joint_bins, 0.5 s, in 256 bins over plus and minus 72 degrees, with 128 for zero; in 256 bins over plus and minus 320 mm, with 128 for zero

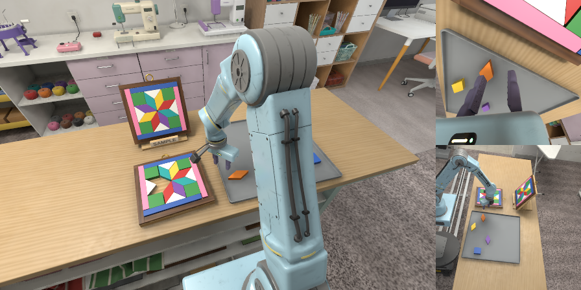R joints 0 26 4 119 -17 44 47, 481 21 941, -4 -3 -100, 77 63 -5, 40. Torso joints 516. Base. Head -17 45. Camera 18 161 1506, 68 -21 -71, -29 -96 0

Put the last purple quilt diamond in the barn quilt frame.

156 133 126 118 130 130 104 140 128 128 128 128 128 128
